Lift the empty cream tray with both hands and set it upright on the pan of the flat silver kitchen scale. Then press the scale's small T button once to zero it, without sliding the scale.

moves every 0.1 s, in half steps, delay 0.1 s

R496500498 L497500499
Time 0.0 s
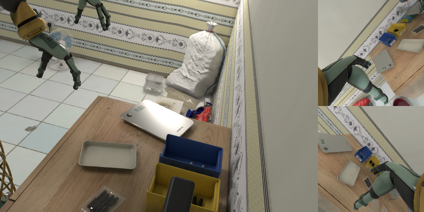C531 R454588417500600500597500477081t513490603i518589604m503590605e384521401 L459576493500600500403500523081t513510603i518411604m503411605e405541545

R497504499 L497504499
R497514499e507518500 L496512498e503512498
R496526498e504532500 L496526498e502526496
R496538498e504542500 L496536498e503538498
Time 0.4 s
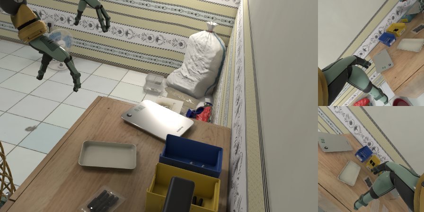C531 R454591417500600500597500477081t513490603i518589604m503590605e384522401 L459578493500600500403500523081t513510603i518411604m503411605e406543545

R497548499e508544502 L497546499e504544500
R497550499e509544504 L497550499e504544500
R497544499e507544503 L497544499e503540498
R496540498e504544500 L496538498e502538496
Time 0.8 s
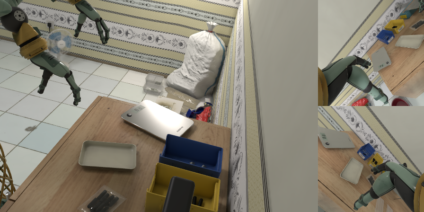C531 R454601417500600500597500477081t513490603i518589604m503590605e385531402 L459589493500600500403500523081t513510603i518411604m503411605e406552545

R496538498e503544498 L496538498e502540496
R496542498e506544498 L496542498e503542498
R496540498e506544498 L496538498e503540498
R497540499e506544501 L497538499e503540498
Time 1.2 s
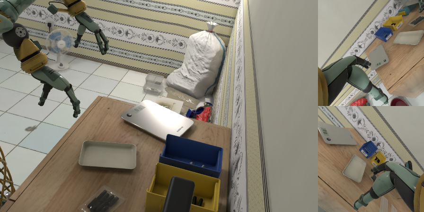C531 R454610417500600500597500477081t513490603i518589604m503590605e385540402 L459598493500600500403500523081t513510603i518411604m503411605e406561545

R497538499e504544500 L497538499e503540498
R496540498e504544500 L497542499e503540498
R496542498e504544500 L496542498e503540498
R497540499e506544498 L498538497e503540498
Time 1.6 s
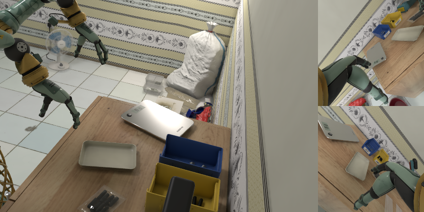C531 R454619417500600500597500477081t513490603i518589604m503590605e385549402 L459607493500600500403500523081t513510603i518411604m503411605e406570545

R497534499e505542497 L499532498e502538496
R498524497e501538494 L497524499e501532494
Re502522496
R497502499
